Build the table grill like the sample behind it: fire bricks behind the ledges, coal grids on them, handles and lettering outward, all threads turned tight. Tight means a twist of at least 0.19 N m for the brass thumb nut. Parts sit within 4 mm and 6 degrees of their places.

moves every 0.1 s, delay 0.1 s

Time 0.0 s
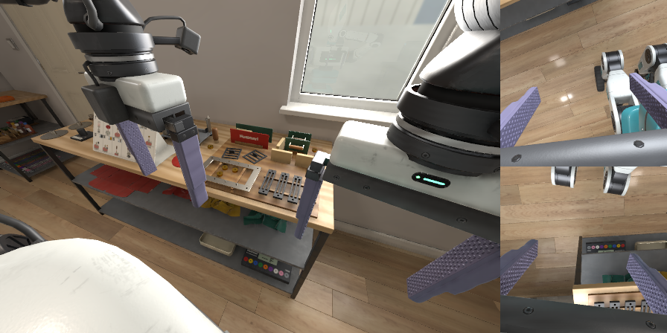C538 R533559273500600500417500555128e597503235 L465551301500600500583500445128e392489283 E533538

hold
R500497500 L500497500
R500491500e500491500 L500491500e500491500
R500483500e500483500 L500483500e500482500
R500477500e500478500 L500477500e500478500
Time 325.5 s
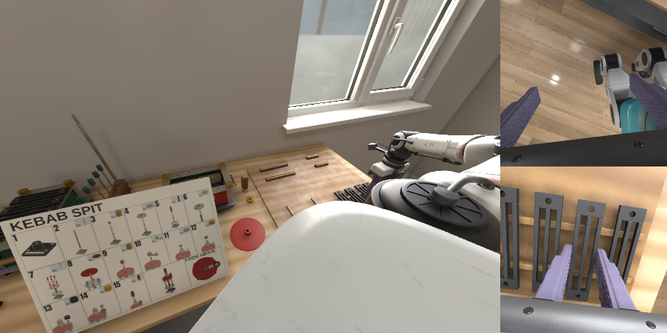C538 R628632366500600500595500532033e612537298 L421550199500600500562500578128e432489125 E448538

R496453500
R490454500e502485490
R476466499e501487491
R462480499e500488494
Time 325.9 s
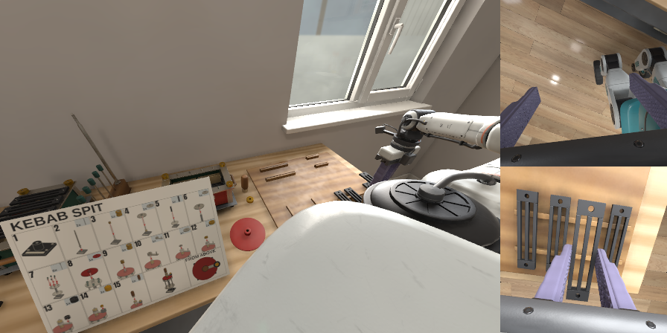C538 R626613366500600500595500532033e613529294 L421550199500600500562500578128e432489125 E448538

R451490499e500493496
R446494498e499495501
R445496498
R444495499
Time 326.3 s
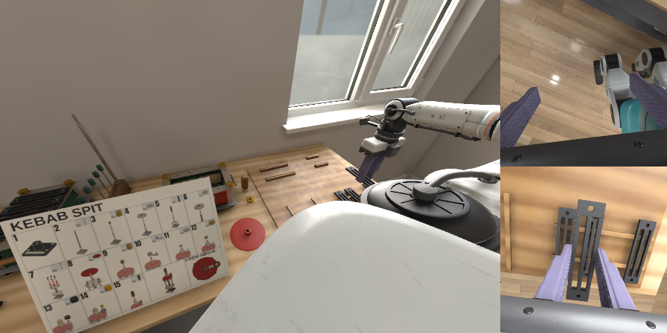C538 R606607366501600500595499532033e613525292 L421550199500600500562500578128e432489125 E448538

R445495499
R445495498
R445495498e493502518
R445495498e492506521
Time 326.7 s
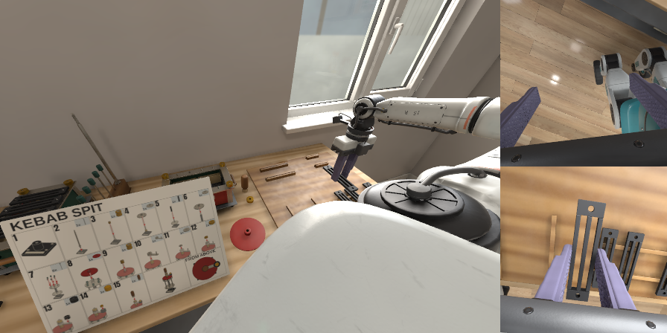C538 R581605365500600500595500532033e611523298 L421550199500600500562500578128e432489125 E448538

R445495498e489507525
R445495499e487508527
R445495499e484509529
R445495498e481513531
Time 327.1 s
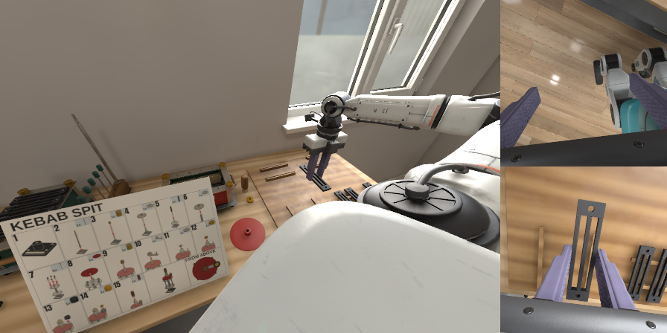C538 R554603365500600500595500532033e604527312 L421550199500600500562500578128e432490125 E448538

R445496498
R444495499501500501500
R445497498
R445498498
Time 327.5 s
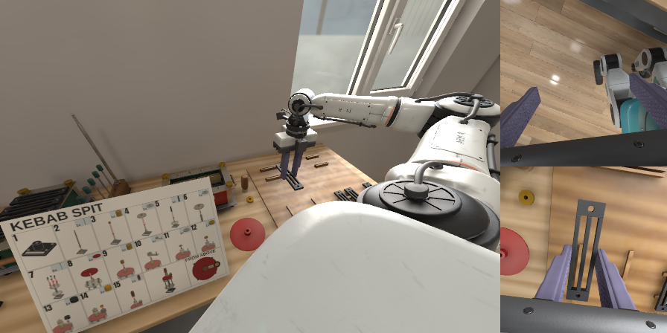C538 R533601364500600500595500532033e596532324 L421550199500600500562500578128e432489125 E448538

R445499498
R445499499
R444499499
R444499498
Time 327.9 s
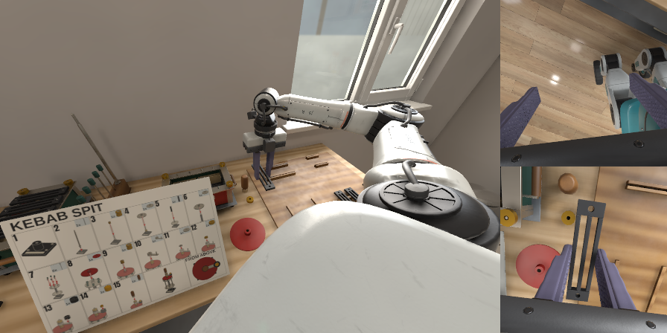C538 R508601364500600500595500532033e578541337 L421550199500600500562500578128e432489125 E448538

R445499498
R445499498
R445500498e447506509
R445500498e448503505
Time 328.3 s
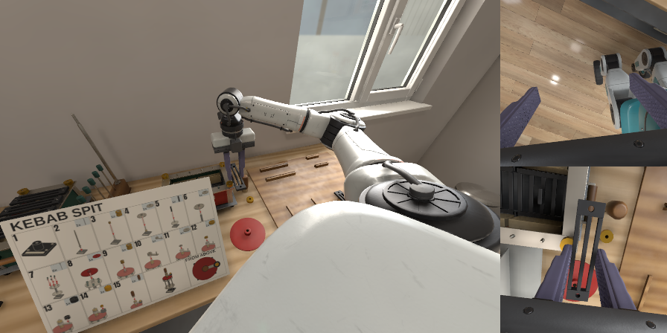C538 R481600363500600500595500532033e549548346 L421550199500600500562500578128e432489125 E448538

R445499498e447501501
R445499499
R445499499
R445500499
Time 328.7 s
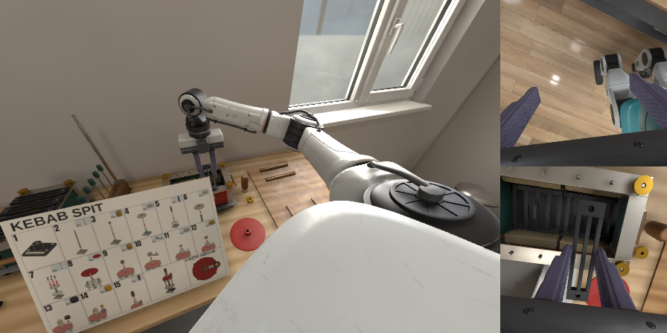C538 R459601363500600500595500532033e531548346 L421550199500600500562500578128e432489125 E448538

R447501499
R453503499
R467506500
R482507501
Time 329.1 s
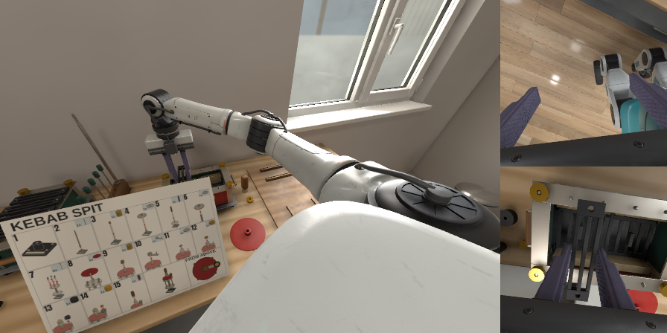C538 R436601362500600500595500532033e507546340 L421551199500600500562500578128e432489125 E448538

R493505501
hold
R500500500
hold
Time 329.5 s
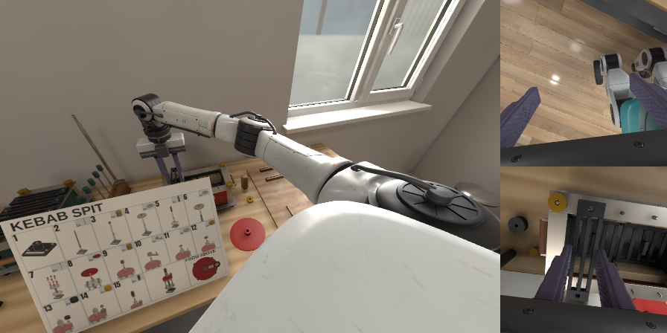C538 R432604362500600500595500532033e502546337 L421551199500600500562500578128e432490125 E448538

hold
R500500499
R500501499499500499500
R500503499
R499504499500500500500
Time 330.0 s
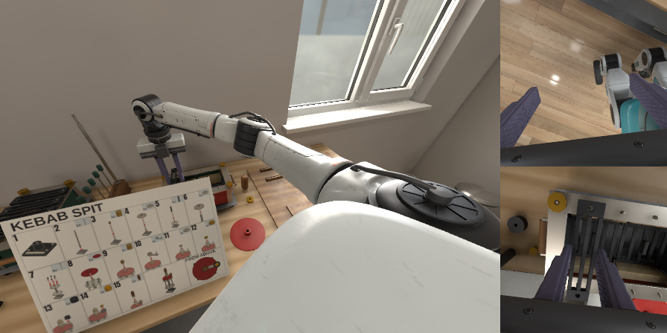C538 R431604362500600499595500532033e502546337 L421551199500600500562500578128e432490125 E448538

R500505500
R501505501
R500504500
R500504500
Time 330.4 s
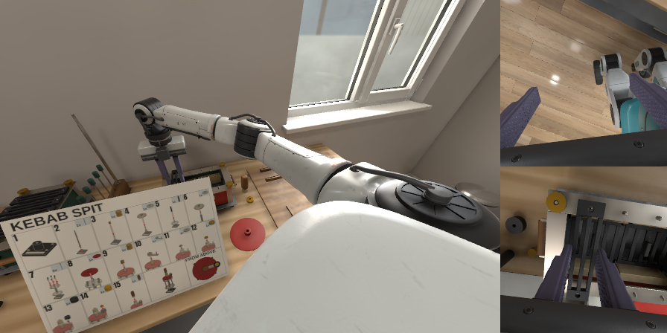C538 R431607362500600500595500532033e502547337 L421551199500600500562500578128e432490125 E448538

R500505500
R500505500
R500504499
R500504499
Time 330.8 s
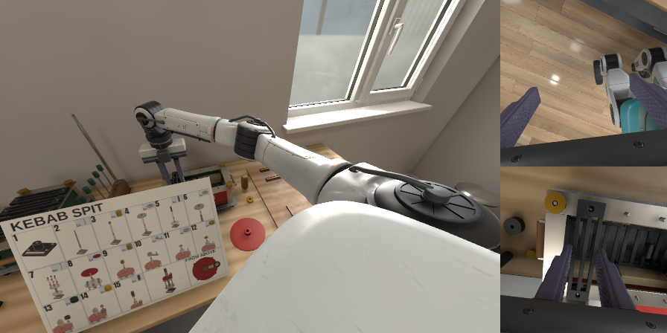C538 R431609362500600500595500532033e502548337 L421551199500600500562500578128e432490125 E448538

R500504500
R500503501
R500501500
hold
hold
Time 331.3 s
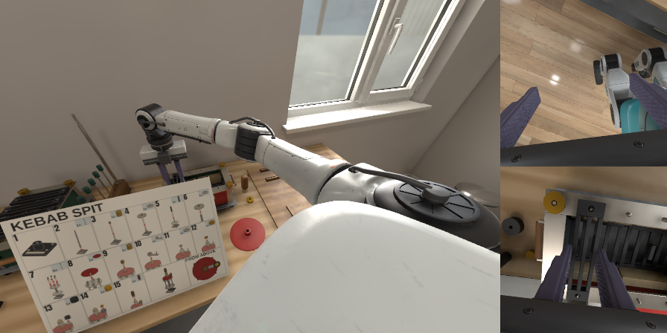C538 R431610362500600500595500532033e502549337 L421551199500600500562500578128e432490125 E448538

R500501500500500500510
R500501500500500500505
hold
hold
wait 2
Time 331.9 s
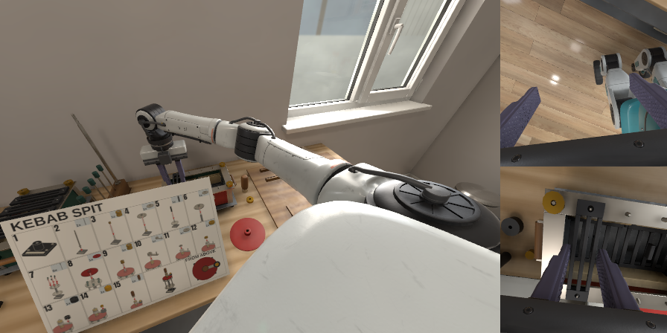C538 R431610362500600500595500532038e502549337 L421551199500600500562500578128e432490125 E448538

R500498500
R500494500
R500483500
R500470500
R507466500
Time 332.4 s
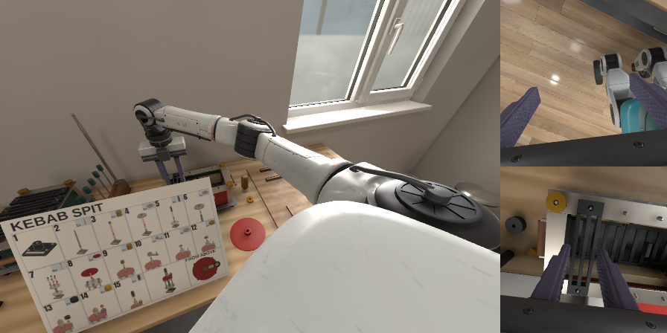C538 R432605362500600500595500532038e502547337 L421551199500600500562500578128e432490125 E448538

R519470499
R533482500500500500505
R546495500500500500500
R554504499
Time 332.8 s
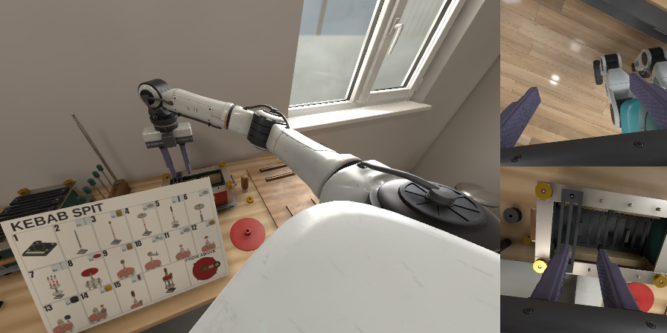C538 R442594362500600500595500532038e510543341 L421551199500600500562500578128e432490125 E448538

R556506499
R556506499
R556506498
R556506498
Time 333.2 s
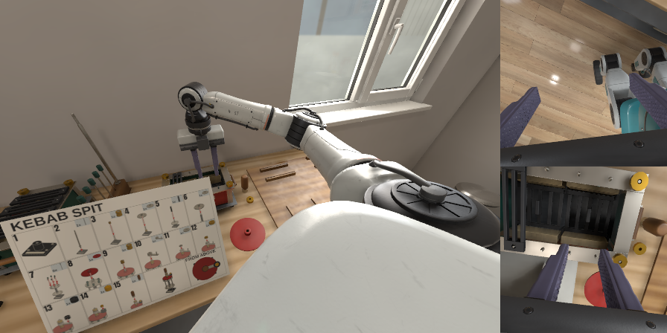C538 R466597361499600501595500532043e535547347 L421551199500600500562500578128e432490125 E448538

R556506499
R555506499
R555506499
R555505499
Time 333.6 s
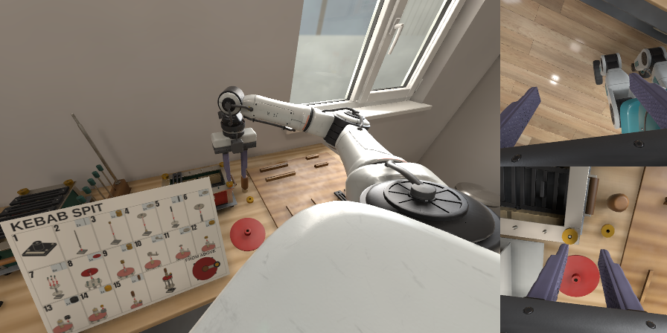C538 R490599360499600501595500532043e560546344 L421551199500600500562500578128e432490125 E448538

R555505499
R555505499
R555505499
R555505499
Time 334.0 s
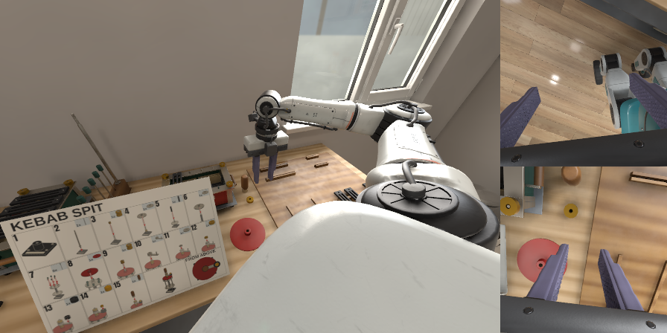C538 R518602359500600500595500532043e588536331 L421551199500600500562500578128e432490125 E448538

R555505499e537481465
R555505499e533483463
R555505499
R555505499
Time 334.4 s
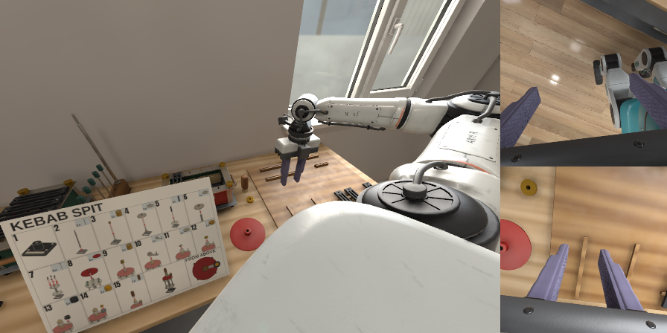C538 R542604359499600500595500532043e603527314 L421550199500600500562500578128e432490125 E448538

R555505499
R555505499
R555505499e514493468
R555505499e512497470
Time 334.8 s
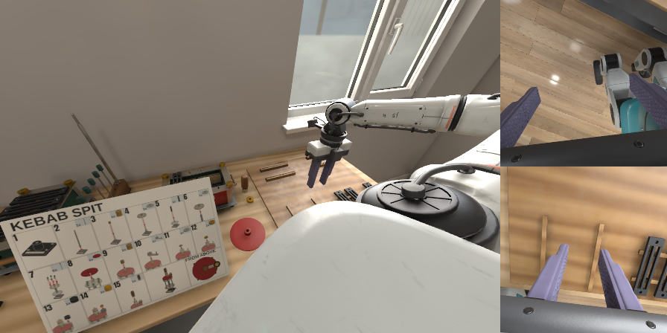C538 R564606358500600500595500532043e609522302 L421550199500600500562500578128e432490125 E448538

R555505499e509497473
R555505499e507498477
R554505499e506500480
R547510500e504503487
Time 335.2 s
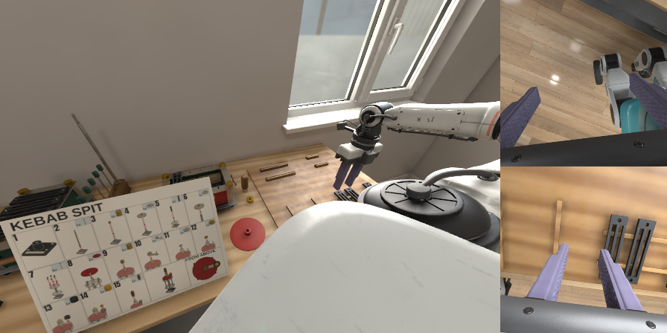C538 R588608357499600500595501532043e613521290 L421550199500600500562500578128e432490125 E448538

R536519500
R522528500
R509537500
R502536500
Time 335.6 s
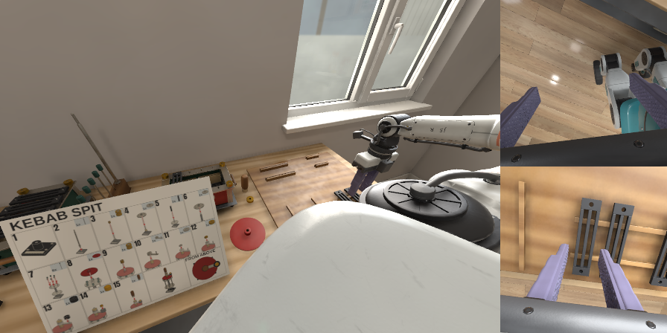C538 R602618357499600500595501532043e614523287 L421550199500600500562500578128e432489125 E448538

R500528500e500510507
R499516500
R500506500
R500501500
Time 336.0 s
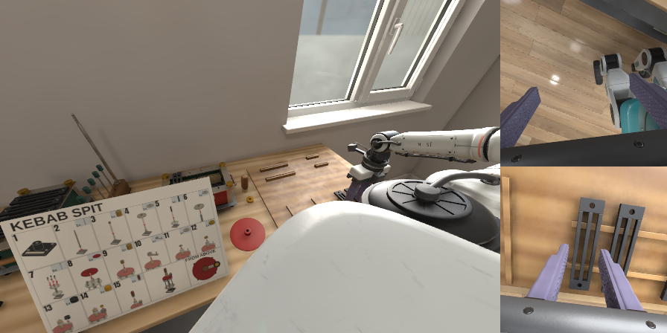C538 R601628357500600500595500532043e614527291 L421550199500600500562500578128e432490125 E448538

hold
hold
R500502501
R500506502
R500511503
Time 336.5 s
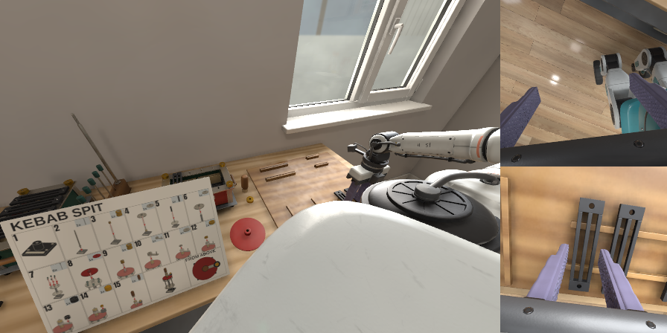C538 R602629357500600500595500532043e614527291 L421550199500600500562500578128e432490125 E448538

R500513502
R500511501
R500506501
R500502500
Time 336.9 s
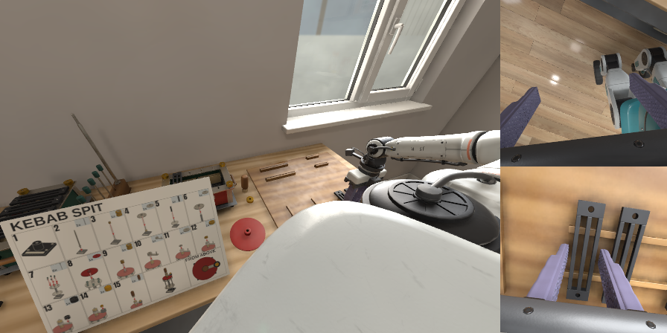C538 R602634358500600500595500532043e613529294 L421550199500600500562500578128e432490125 E448538

hold
R500500500500500500460
R500500500500500500460
R500500500500500500460
R500500500500500500460
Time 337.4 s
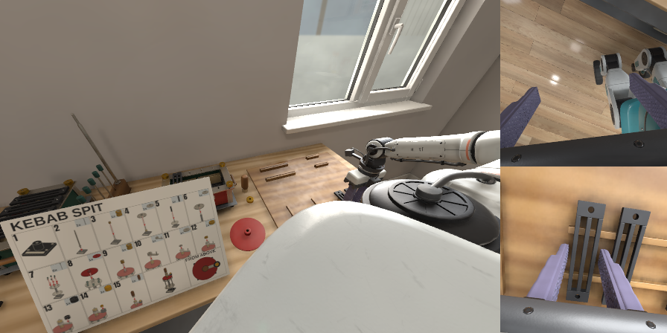C538 R602634358500600500595500532042e613529294 L421550199500600500562500578128e432490125 E448538

R500500500500500500490
R500500500500500500490
R500500500500500500490
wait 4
R500495499
R500487499
R500472500e502492490
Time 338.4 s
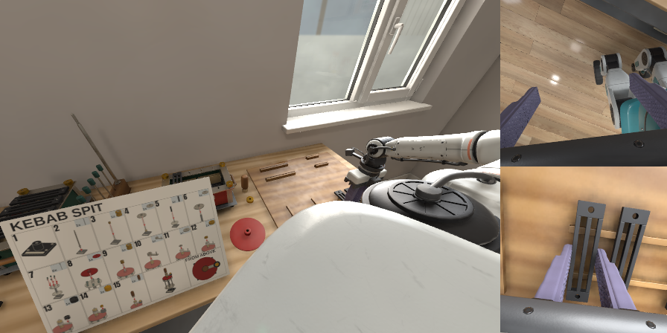C538 R602633358500600500595500532033e613529293 L421550199500600500562500578128e432489125 E448538

R499459500e503491485
R497453500
R491455500
R476467501
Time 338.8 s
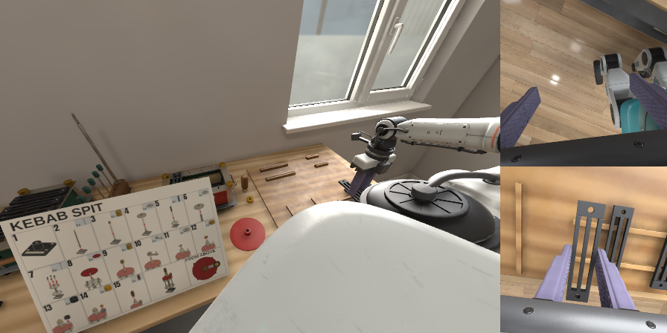C538 R600615358500600500595500532033e614524288 L421550199500600500562500578128e432489125 E448538

R462481502
R451491502e495499516
R446496502e494503521
R445498503e492505526
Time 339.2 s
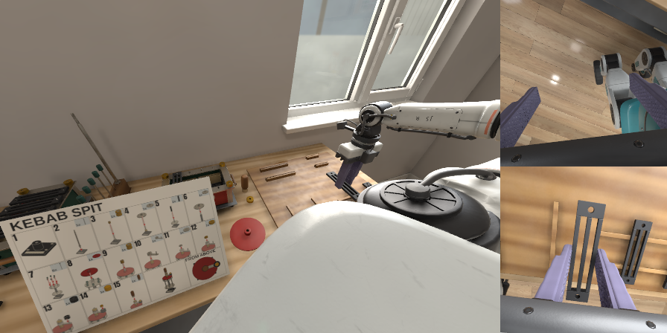C538 R583607359500600500595500532033e613520291 L421550199500600500562500578128e432489125 E448538

R445498502
R445497502
R445497502
R445497502500500500500
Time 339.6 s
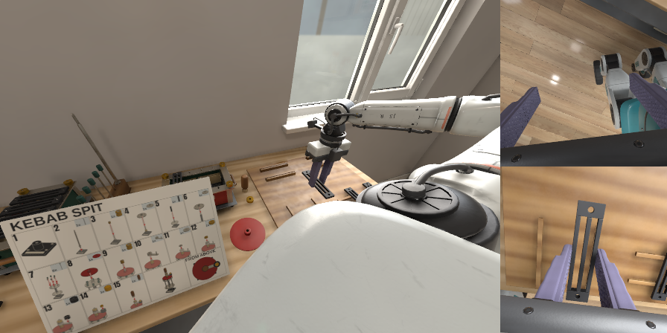C538 R559606360500600500595500532033e608523303 L421550199500600500562500578128e432489125 E448538

R445497503
R445497503
R445497502
R445497502
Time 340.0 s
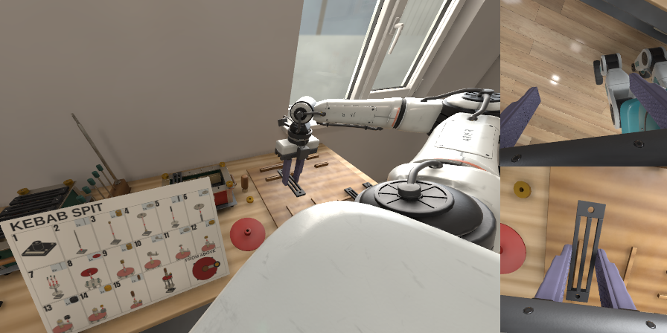C538 R534605361501600500595499532033e599529320 L421550199500600500562500578128e432489125 E448538

R445497503
R445497503
R444497502
R445497502e453518524
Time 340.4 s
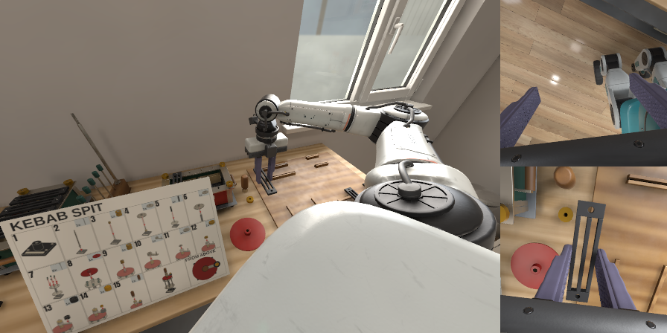C538 R510604362501600500595499532033e582539335 L421550199500600500562500578128e432489125 E448538

R445497503e450513520
R445496503
R445497502
R445497502
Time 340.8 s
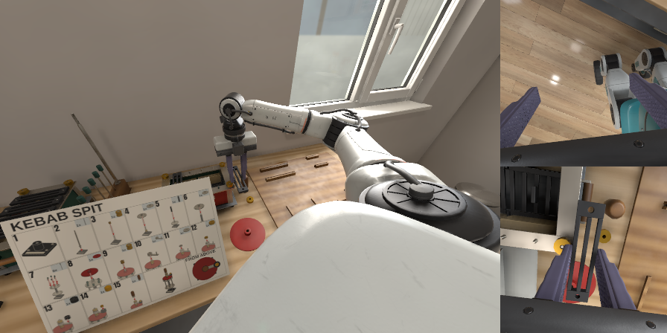C538 R486603364501600499595499532033e560547344 L421551199500600500562500578128e432490125 E448538

R444497502
R445497502
R446497502
R448499503
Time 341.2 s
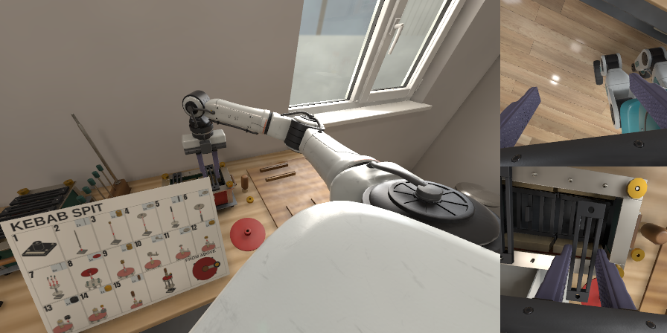C538 R461602365501600499595499532033e535549347 L421551199500600500562500578128e432490125 E448538

R453501503
R467505502
R482506501
R493504501
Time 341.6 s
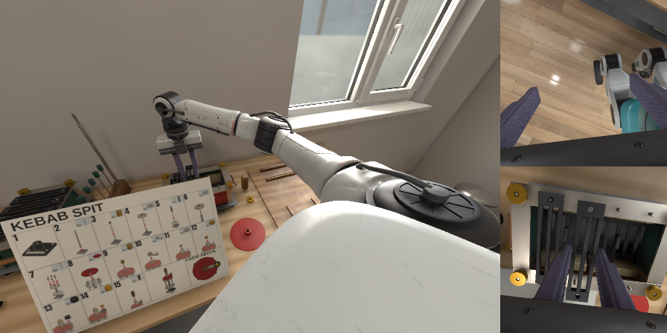C538 R444604366501600500595499532033e514548342 L421551199500600500562500578128e432489125 E448538

hold
hold
hold
R500501500
R500502500
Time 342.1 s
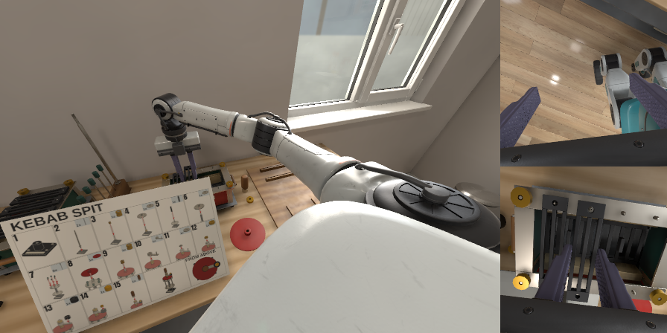C538 R443604366500600500595500532033e513548342 L421551199500600500562500578128e432490125 E448538

R500503500501500501500
R500504500
R500504500
R500505500
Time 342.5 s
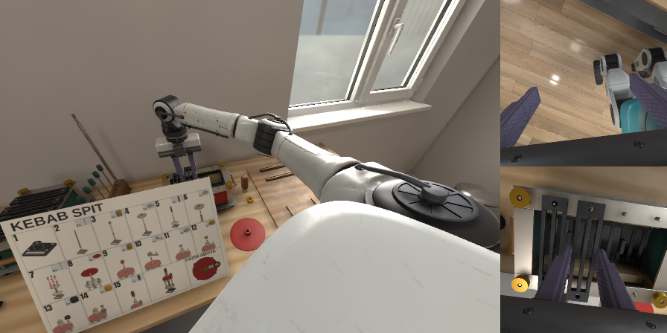C538 R443606366499600501595500532033e514549342 L421551199500600500562500578128e432490125 E448538

R500505500
R500504500
R500504500
R500505500
